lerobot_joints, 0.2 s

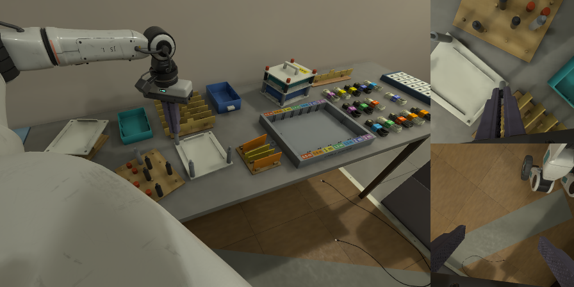R joints 143 88 -117 130 -71 109 -136, 286 -368 217, 0 0 -100, 0 100 0, 128. L joints 110 78 -118 98 -87 82 -136, 415 461 79, 0 1 -100, -42 91 1, 6. Torso joints 333. Base. Head 40 46. Camera 128 49 504, 54 45 -71, 64 -76 0
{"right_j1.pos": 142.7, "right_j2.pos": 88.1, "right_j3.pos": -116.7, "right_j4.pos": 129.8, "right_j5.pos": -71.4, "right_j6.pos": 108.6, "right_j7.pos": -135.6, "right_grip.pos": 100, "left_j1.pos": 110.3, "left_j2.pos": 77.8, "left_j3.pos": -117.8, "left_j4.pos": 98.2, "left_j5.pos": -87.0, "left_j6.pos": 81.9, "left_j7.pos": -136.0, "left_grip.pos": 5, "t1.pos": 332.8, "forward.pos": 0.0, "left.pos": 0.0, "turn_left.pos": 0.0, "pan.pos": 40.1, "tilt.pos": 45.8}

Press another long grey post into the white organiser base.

{"right_j1.pos": 142.7, "right_j2.pos": 87.0, "right_j3.pos": -116.7, "right_j4.pos": 129.3, "right_j5.pos": -71.0, "right_j6.pos": 108.4, "right_j7.pos": -135.3, "right_grip.pos": 100, "left_j1.pos": 109.0, "left_j2.pos": 77.8, "left_j3.pos": -118.5, "left_j4.pos": 97.8, "left_j5.pos": -87.1, "left_j6.pos": 80.0, "left_j7.pos": -136.4, "left_grip.pos": 0, "t1.pos": 331.2, "forward.pos": 0.1, "left.pos": -0.1, "turn_left.pos": 0.0, "pan.pos": 40.0, "tilt.pos": 45.8}
